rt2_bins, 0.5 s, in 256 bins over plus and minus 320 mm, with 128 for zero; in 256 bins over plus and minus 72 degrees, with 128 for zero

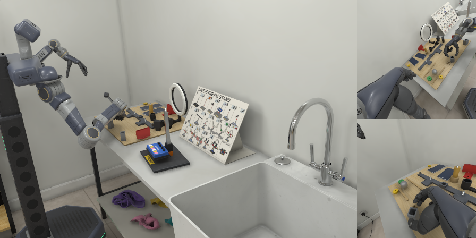R 422 -23 71, -39 59 -71, 83 55 0, 40, tips 15 19 124, 23 74 125, 6 74 125, -10 40 66, -21 39 59. L 348 329 292, -8 -16 -98, -91 42 0, 96, tips 15 12 123, 21 -106 124, 4 -106 125, -12 -107 122, -28 -104 102. Base. Camera -235 -2038 828, 45 82 -36, 86 -51 -8

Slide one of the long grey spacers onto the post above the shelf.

0 126 130 119 128 128 128 149 128 128 128 128 128 128 128 128 128 128 128 128 128 128 128 128 128 128 128 128 128 0 128 128 128 128 128 128 128 128 128 128 128 128 128 128 128 128 128 128
